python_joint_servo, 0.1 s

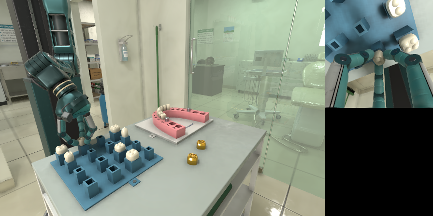R joints 37 -2 102 35 -84 121, 362 -134 54, -4 5 -100, -91 -41 2, 21, tips 0 -19 153, 16 9 152, -17 10 153. Torso joints 825. Base. Camera 875 -359 321, -58 75 -32, 79 61 -2
arm.servo_j([0.652, -0.036, 1.788, 0.618, -1.458, 2.109])
arm.gripper.move(0.021)
arm.move_thumb(0.000, -0.019, 0.153)
arm.move_index(0.016, 0.009, 0.152)
arm.move_middle(-0.017, 0.010, 0.153)
torso.move(0.825)
base.move(0.000, 0.000, 0.000)

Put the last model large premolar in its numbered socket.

arm.servo_j([0.653, -0.036, 1.788, 0.619, -1.459, 2.108])
arm.gripper.move(0.006)
arm.move_thumb(0.000, -0.007, 0.148)
arm.move_index(0.005, 0.003, 0.146)
arm.move_middle(-0.003, 0.001, 0.146)
